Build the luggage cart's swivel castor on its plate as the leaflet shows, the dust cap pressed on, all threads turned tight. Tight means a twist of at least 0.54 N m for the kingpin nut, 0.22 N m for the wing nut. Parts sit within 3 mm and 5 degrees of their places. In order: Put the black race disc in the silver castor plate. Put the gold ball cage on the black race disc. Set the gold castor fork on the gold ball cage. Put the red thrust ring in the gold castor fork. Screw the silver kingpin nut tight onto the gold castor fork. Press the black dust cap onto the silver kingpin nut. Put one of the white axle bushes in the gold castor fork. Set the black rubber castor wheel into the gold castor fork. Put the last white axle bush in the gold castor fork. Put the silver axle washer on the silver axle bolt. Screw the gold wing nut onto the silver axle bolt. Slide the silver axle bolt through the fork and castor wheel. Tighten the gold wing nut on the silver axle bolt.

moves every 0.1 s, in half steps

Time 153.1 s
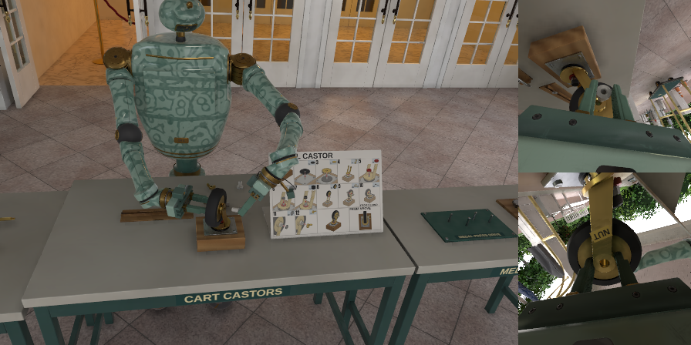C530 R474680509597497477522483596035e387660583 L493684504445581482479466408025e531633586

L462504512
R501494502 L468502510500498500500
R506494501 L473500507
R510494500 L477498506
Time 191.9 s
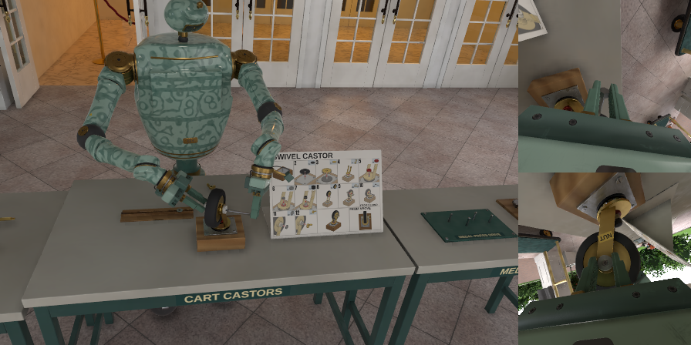C530 R469682511585552489521486597024e363653559 L504685501489593465479463409015e516635593

L496498501
L498498501
hold
L497498502
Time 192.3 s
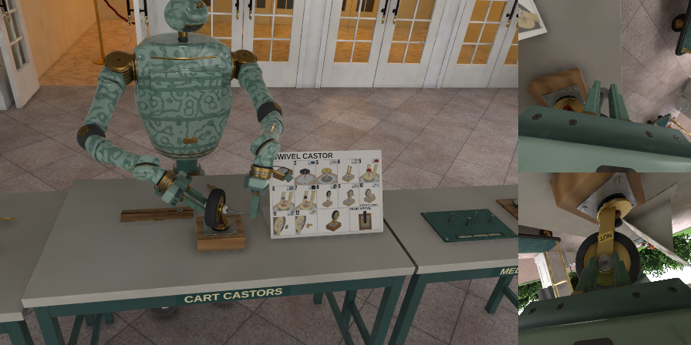C530 R469682511585552489521486597024e363653559 L504685501489593465479463409015e515635592

L485498506
L471498508
L463498509
L458498510
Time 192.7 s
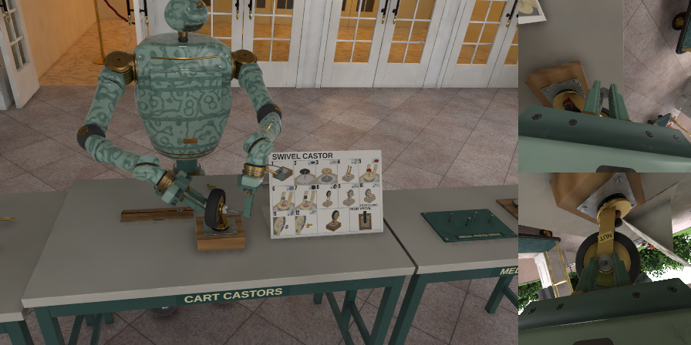C530 R469682511585552489521486597024e363653559 L499685502489593465479463409015e515637593

L458500510
L460498509
L461498510
L461498510
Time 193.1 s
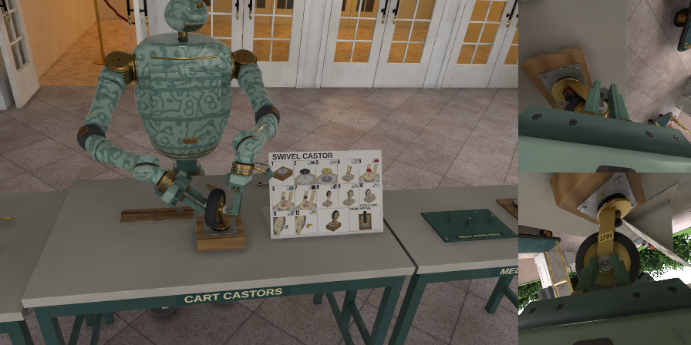C530 R469682511585552489521486597024e363653559 L489685504489593465479463409015e514639593

L467498509
L476498507
L486498505
hold
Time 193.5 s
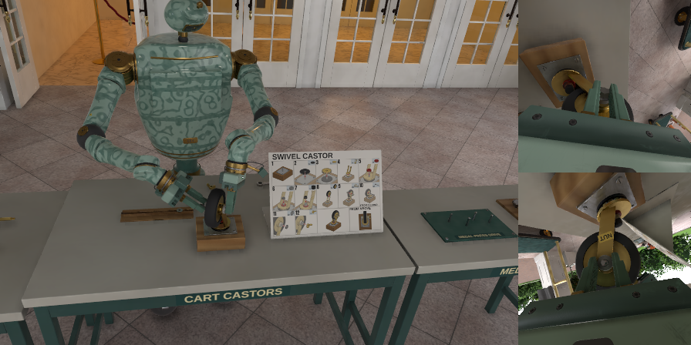C530 R469682511585552489521486597024e363653559 L485685505489593465479463409015e513640593

hold
R501498502500500500517
hold
hold
R498500501
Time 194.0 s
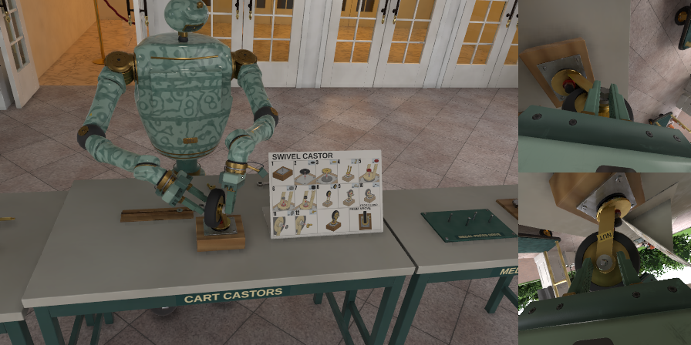C530 R469681511585552489521486597041e363653559 L484685505489593465479463409015e513640593

R483500504
R456500511
R436500521494496502500
R428504526483488504500
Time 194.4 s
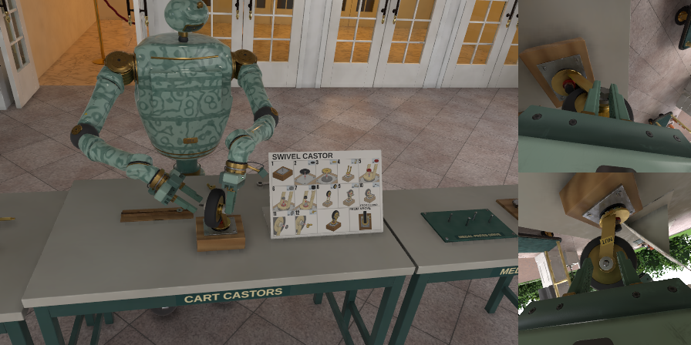C530 R461682513585552488520488597041e354653561 L484685505489593465479463409015e513640593

R434510532471478508500
R445518536456466514500 L498500501
R458522537447458518496
R467522536445456519500
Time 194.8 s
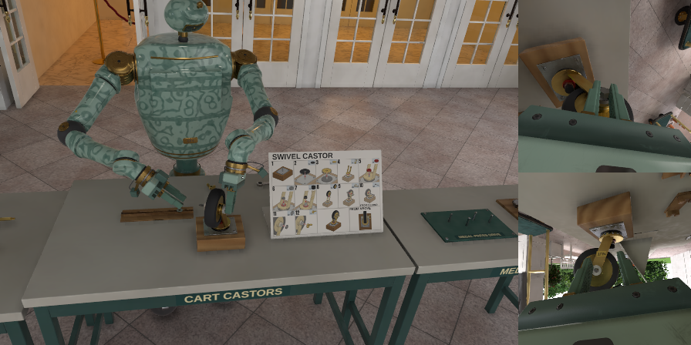C530 R449685520582557490498520598038e343653566 L484685505489593465479463409015e513640593

R473522534445454519500
R477520533445454519500
R483516534445454519500
R488514535445454519500
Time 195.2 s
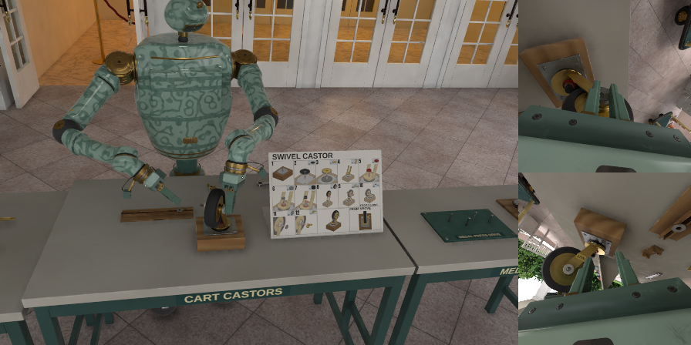C530 R444690527576564491462556574037e338653568 L484685505489593465479463409015e513640593

R494514533446454521500
R499510533447452523500
R501508533450452523500
R501508533450452523500
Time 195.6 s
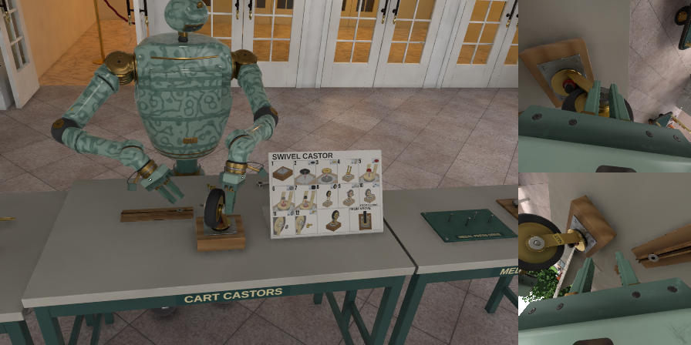C530 R443692533570571488436569534037e337652568 L484685505489593465479463409015e513640593

R497510534450450523500
R493514535451450525500
R488516535454452528500
R485518538456450528500
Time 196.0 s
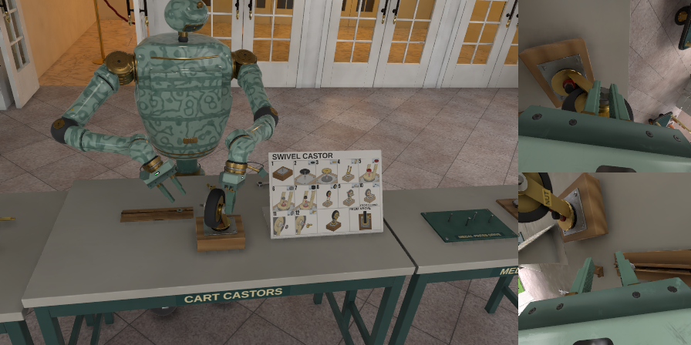C530 R442695540561577484421559481037e337651568 L484685505489593465479463409015e513640593

R480520538458448530500
R476522539459448532500
R473524538461450532500
R472526537464450533500
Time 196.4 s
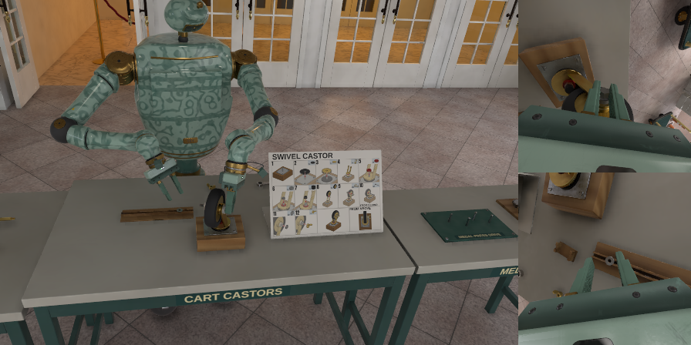C530 R437701550548584477430522432037e337651567 L484685505489593465479463409015e513640593

R481530528471458528500
R496532515483472517500
R503526505493486507500
R503512500498496504500
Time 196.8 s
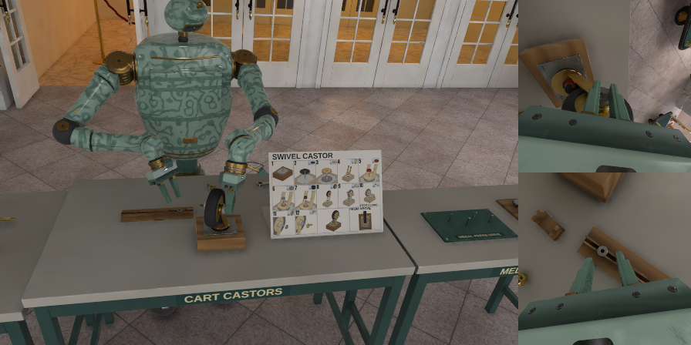C530 R435707553542587473445500416037e339652567 L484685505489593465479463409015e513640593

hold
hold
R513516498502502499496
R527532496
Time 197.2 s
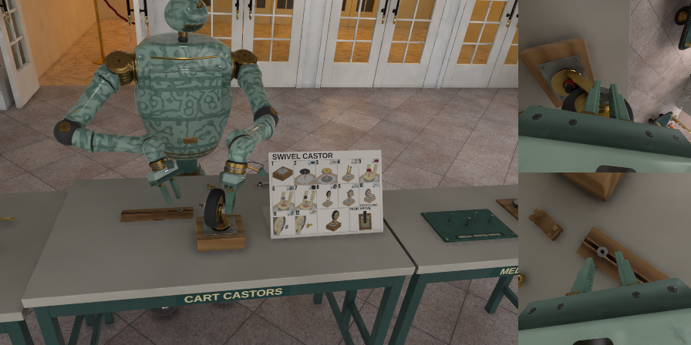C530 R435708553541587473445500416035e341653567 L484685505489593465479463409015e513640593

R527540493
R521538492499500498500
R511522495
R503508498500500500466
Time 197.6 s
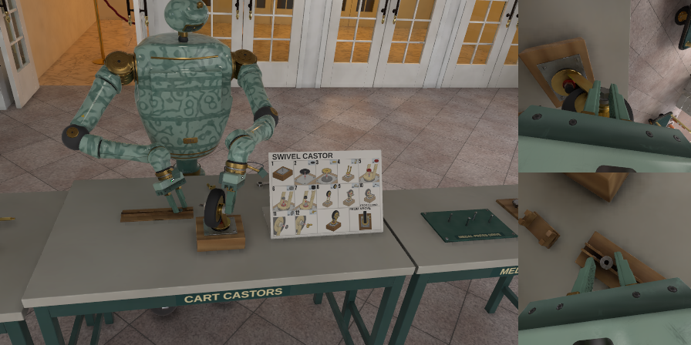C530 R441716551542587473445500417033e346657568 L484685505489593465479463409015e513640593

hold
R500502500500500500500
hold
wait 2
R500474500
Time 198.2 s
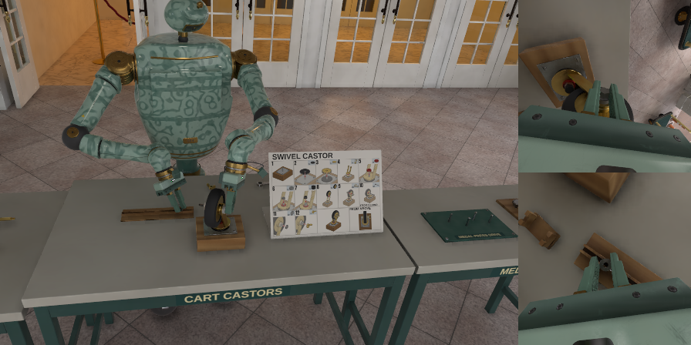C530 R441716551542587473445501416020e346657567 L484685505489593465479463409015e513640593

R500448497500502497500
R506440488501514487500
R514446478502528474500
R521456468502538462500
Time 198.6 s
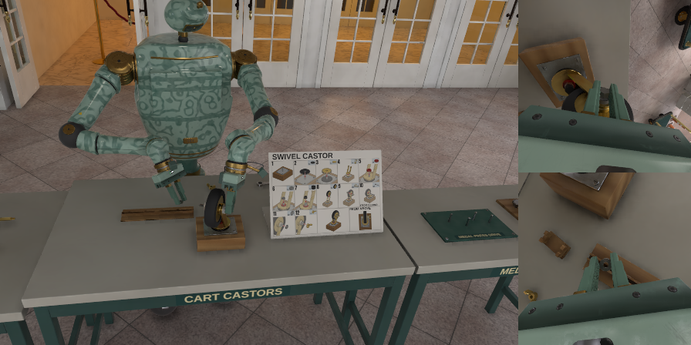C530 R443705549547583469437507423020e344655567 L484685505489593465479463409015e513640593

R524466461504544451500
R522470458508546445500
R519472457512546445500
R517470454515544445500
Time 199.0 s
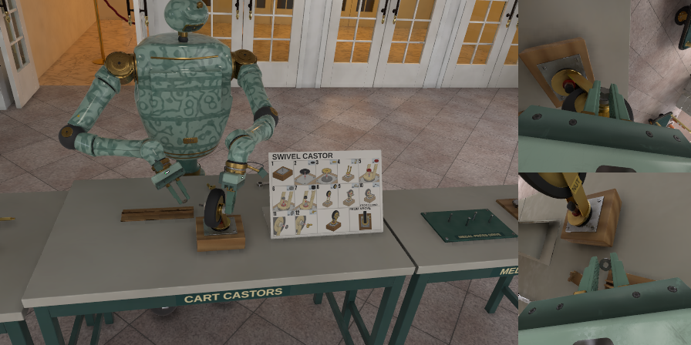C530 R447698540563564457424540449020e340660574 L484685505489593465479463409015e513640593

R515470452520542445500
R513470452524538444500
R512470455526536443500
R513470459527536444500e525548549
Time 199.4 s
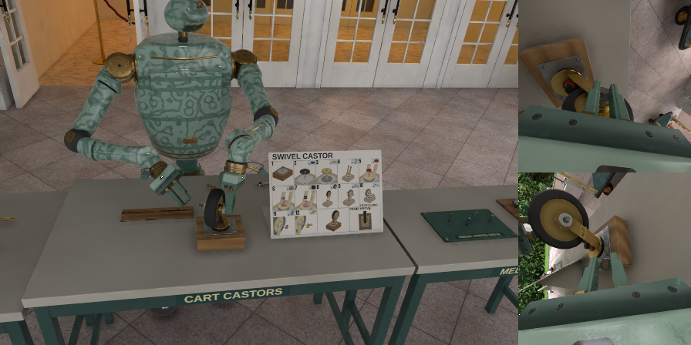C530 R450691529573544447439577481020e341668581 L484685505489593465479463409015e513640593

R513472464530534445500
R517472468531532444500
R519472472533530443500
R519474475533528443500
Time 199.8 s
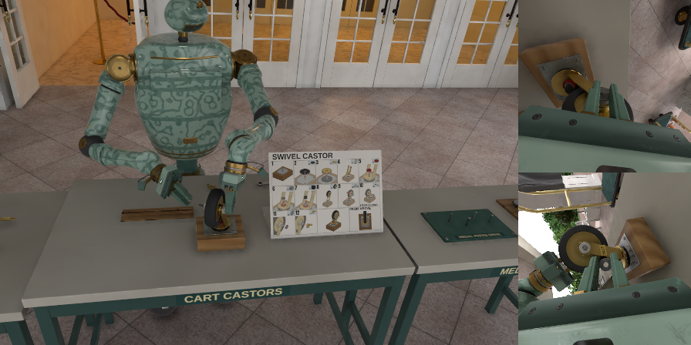C530 R453685521574527439476596514020e350678591 L484685505489593465479463409015e513640593

R521476478529524448500
R529482482521516463500
R532490487511508480500
R521496492504502492500
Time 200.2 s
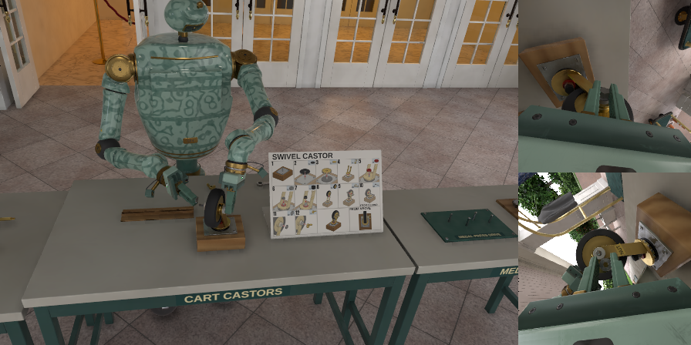C530 R459681516573517434507595532020e361683597 L484685505489593465479463409015e512640593

hold
hold
hold
R494498487499500498500
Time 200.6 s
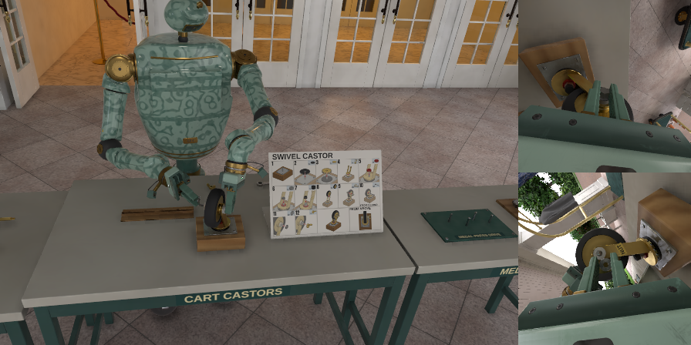C530 R460681516573516434508594532020e362683597 L484685505489593465479463409015e513640593

R489496471499498496500
R492496469498496494500
R502498474
R508498484
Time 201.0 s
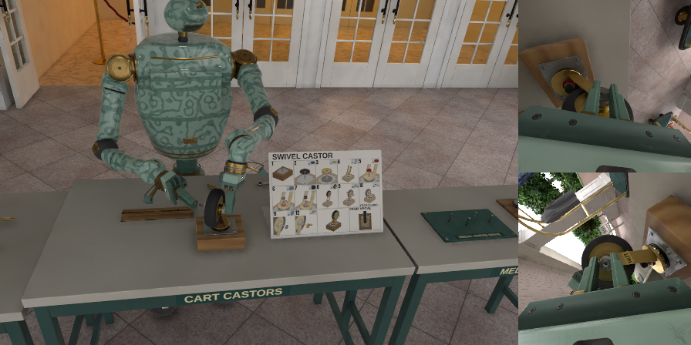C530 R459681510575513435510594531020e361680591 L484685505489593465479463409015e513640593

R513498494
R516498498
R518498497
R519500496
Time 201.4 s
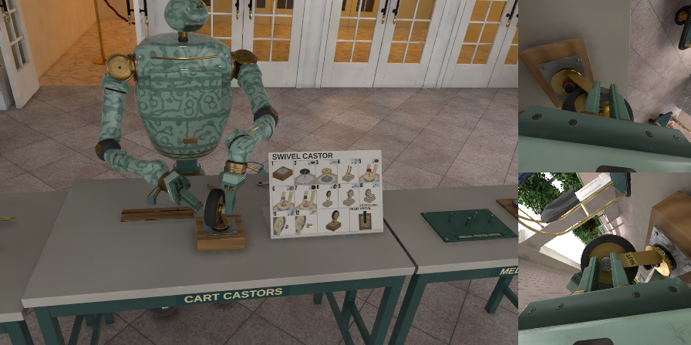C530 R462680509575513435510594531020e364680590 L484685505489593465479463409015e513640593

R518498497
R512498499
hold
hold
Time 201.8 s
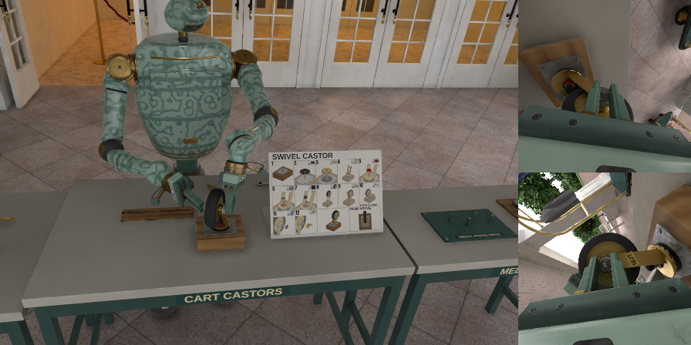C530 R465680508575513435510594531020e367680589 L484685505488593465479463409015e513640593

hold
R498500501500500500512
hold
hold
hold
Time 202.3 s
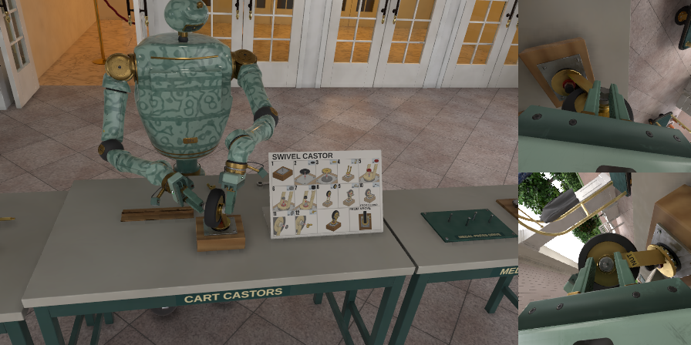C530 R465680508575514435510594531032e367680589 L484685505489593465479463409015e513640593

R486498505
R459498512
R447498523503498500500
R455498537508494501500
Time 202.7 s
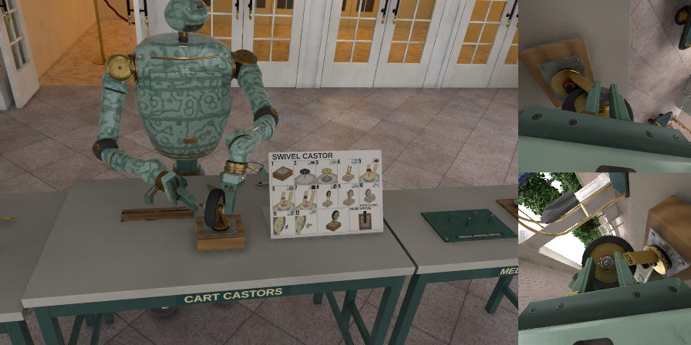C530 R458680511575514436510594532032e359680591 L484685505488593465479463409015e513640593

R475500562517488507500e445490509
R496498596529480514500
R511498620538474520500
R518496629540472526500
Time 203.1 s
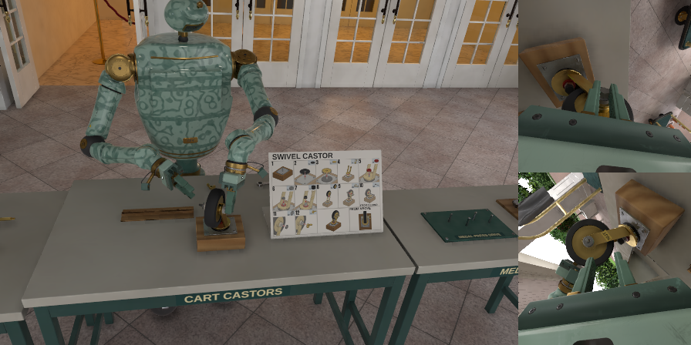C530 R456680530581533451496586551032e348676590 L484685505489593465479463409015e512640593

R527496621541476530500
R536498599540484533500
R548500571543494536500
R557500546543504540500
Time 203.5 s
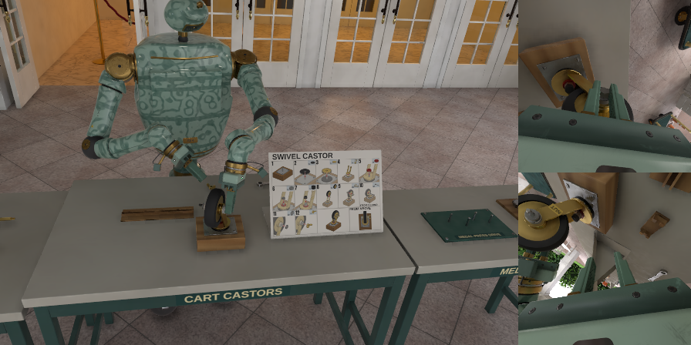C530 R463680551573563475471563572032e357674581 L484685505489593465479463409015e512640593

R553504536540516543500
R538512544537526542500
R519524555532534539500
R503534564529538534500
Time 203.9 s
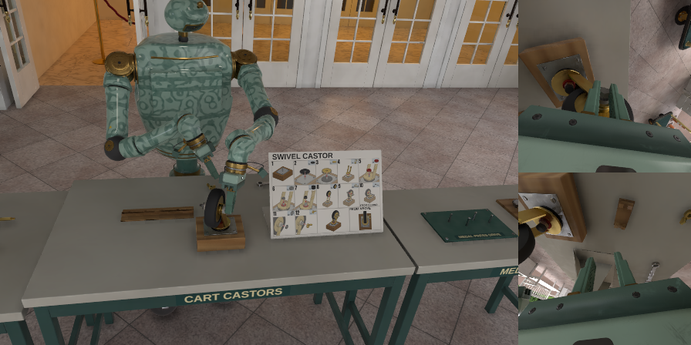C530 R472684561547587487471529591032e380669573 L484685505488593465479463409015e512640593

R492540572525540532500e550504516
R484544578521542529500e539510521
R477548582518544529500e529510521
R475550586517546527500e525508519
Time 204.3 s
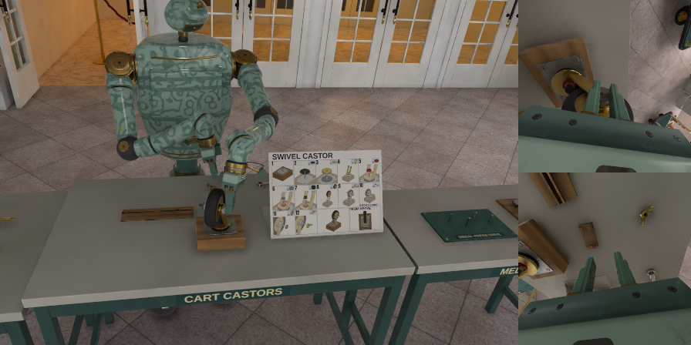C530 R469694578523597492497509600032e389670577 L484685505488593465479463409015e512640593

R475550586516546526500e522502514
R474550584514546527500e521488495
R478548567511536522500e517492496
R486544539506522513500
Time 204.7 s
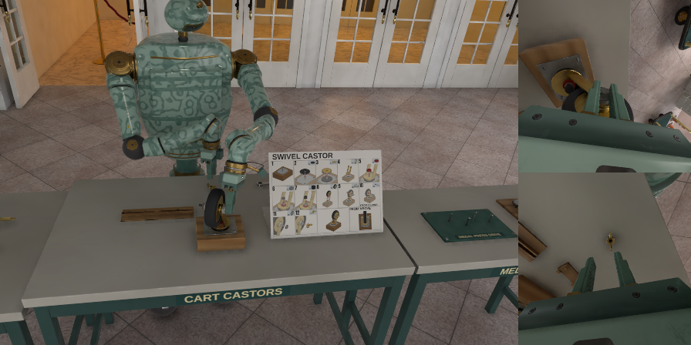C530 R464705595503600498528501596032e394670578 L484685505489593465479463409015e512640593

R492532520505510507500
R497514507
hold
hold
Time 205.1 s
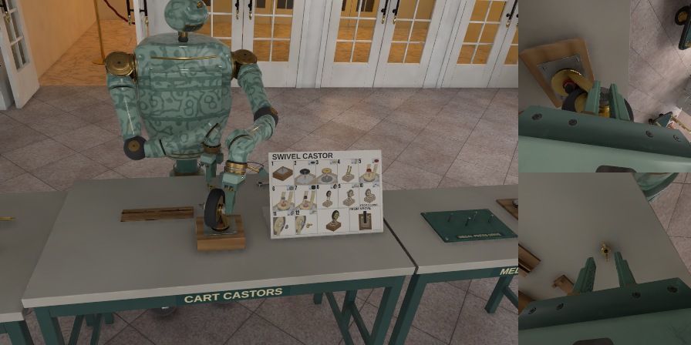C530 R463710597500600500532500595032e394671580 L484685505489593465479463409015e513640593

hold
R501520504499500498497
R502542506
R501548504
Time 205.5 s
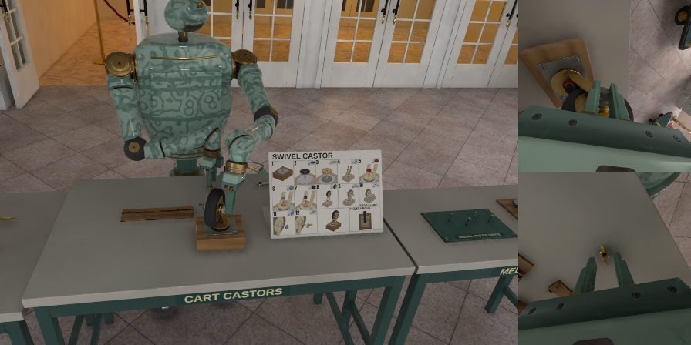C530 R463716598500600500532500595029e393673583 L484685505488593465479463409015e512640593

R500542503
R500526503
R500510500502500499471
hold
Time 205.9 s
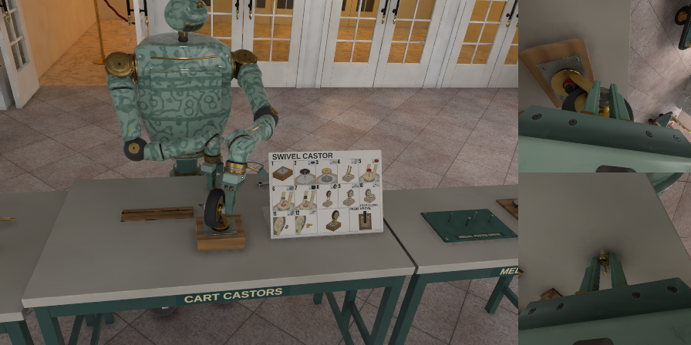C530 R464721598500600500532500595017e392675586 L484685505489593465479463409015e512640593

hold
hold
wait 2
R500470500
R500444497499502498500e504488485
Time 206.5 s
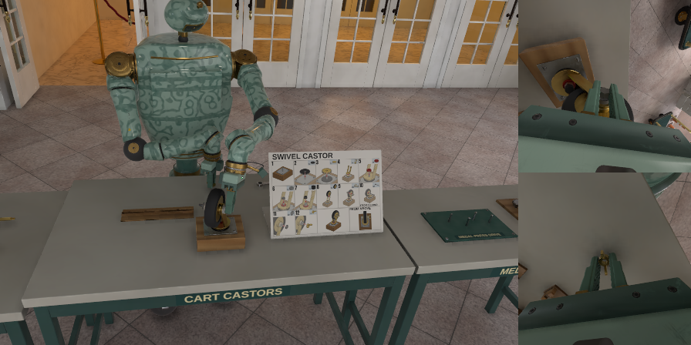C530 R463716598501600500532499595016e392675585 L484685505488593465479463409015e512640593

R499444478499504488500e487492482
R497454453498506477500e457500481
R492464423500512461500
R489468395502518447500
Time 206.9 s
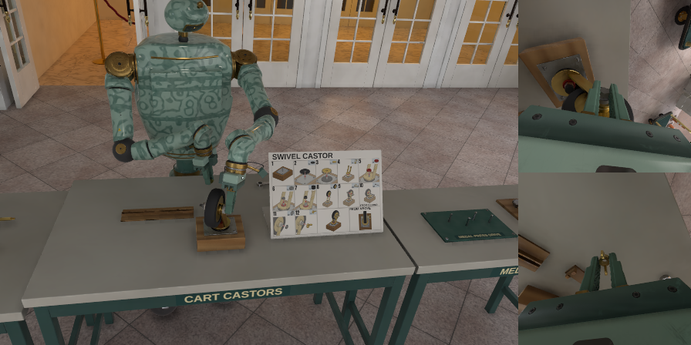C530 R462707585523597500538491592016e383675581 L484685505488593465479463409015e513640593

R487466382503520439500
R489462378504522433500
R491456376505524431500
R491450376506526429500
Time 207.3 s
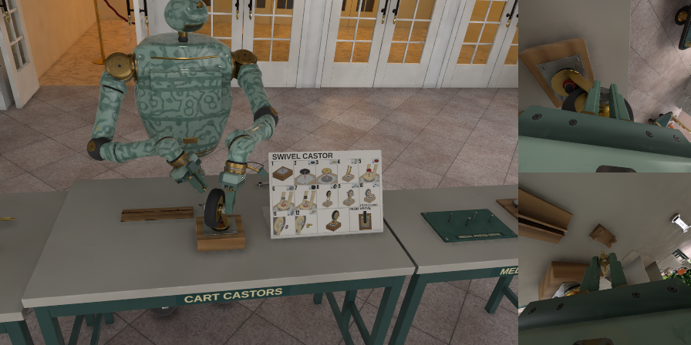C530 R460697558566575497542467584016e359675582 L484685505489593465479463409015e513640593

R490446375510526427500e444504532
R489444373510526427500e471508528
R486446373508526431500e497510520
R486452376505524435500e522514511
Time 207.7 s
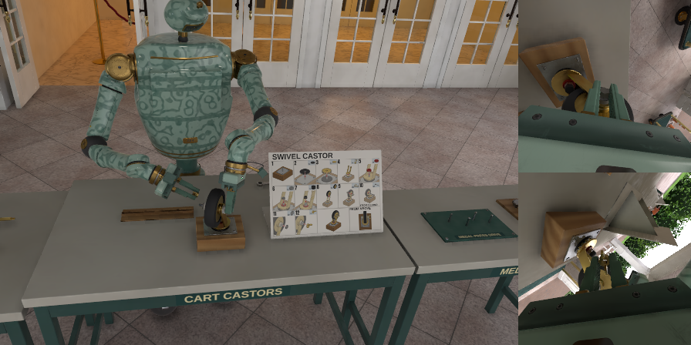C530 R457686530593533487531441575016e352676587 L484685505489593465479463409015e513640593

R486458383506520439500e549516504
R491464394505516448500
R509476425503510463500
R523486459501506480500
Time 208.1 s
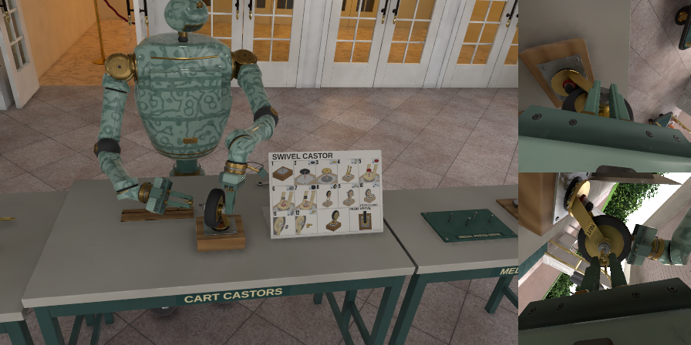C530 R457679511598502479517431570016e364678585 L484685505489593465479463409015e513640593

R518494485
hold
R501500502502500499500
hold
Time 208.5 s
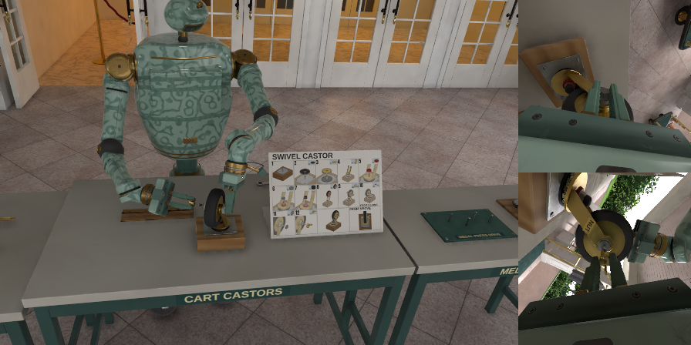C530 R458679509597500478516430570016e368678585 L484685505489593465479463409015e512640593

R502500503
R510506507
R517510510499498498500
R517506507
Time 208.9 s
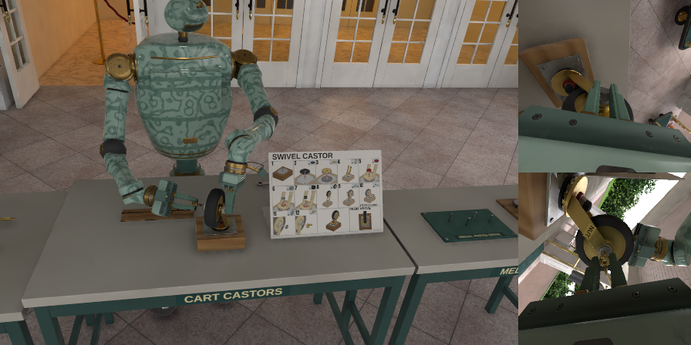C530 R461680511598499479515431570016e370678585 L484685505489593465479463409015e513640593

R514500502
R512500499
R513500498
R515498497
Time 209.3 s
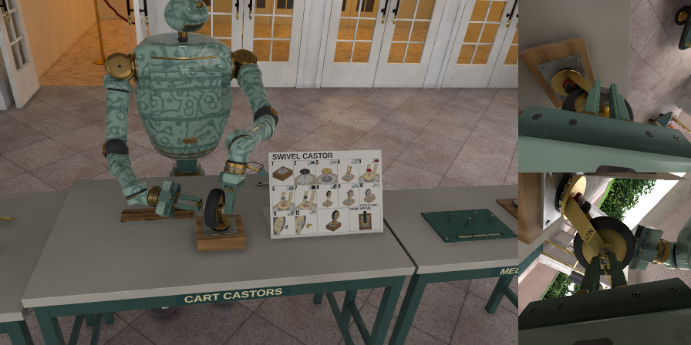C530 R464681510598499479515431570016e372678585 L484685505489593465479463409015e513640593

R515498497
R509498499
hold
hold
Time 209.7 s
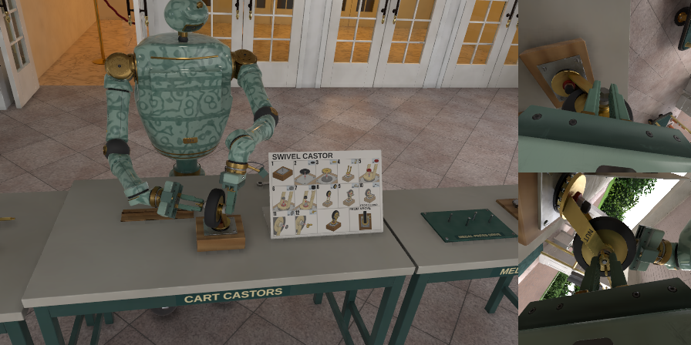C530 R465681510598499479515431570016e374677584 L485685505489593465479463409015e513640593

R504498499542502490500
R504498499585502482500
R503498500600502478500
R503498500601502477500
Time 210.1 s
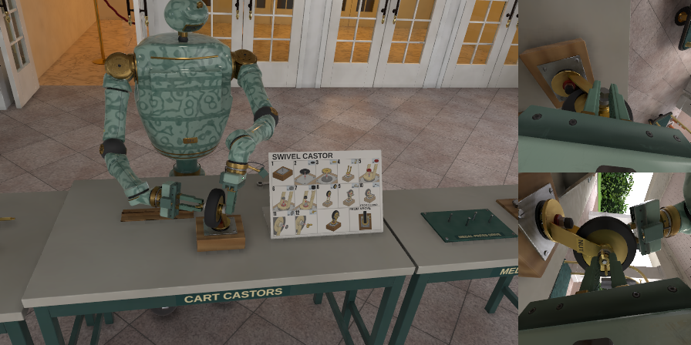C530 R465681510598500479504402519016e371676582 L485685505489593465479463409015e513640593

R503498500601502477500
R503498500601502477500
R503498500601502477500e479484481
R503498500601502477500
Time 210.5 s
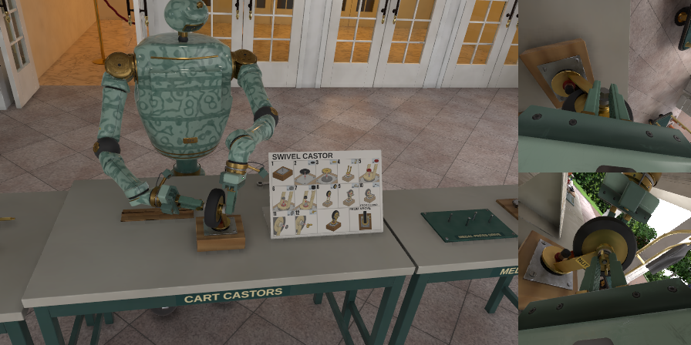C530 R466681510598500479488417446016e367674579 L485685505489593465479463409015e513640593

R502498499601502477500
R502498499594502477540
R502498499558502486540
R501498502521502495532
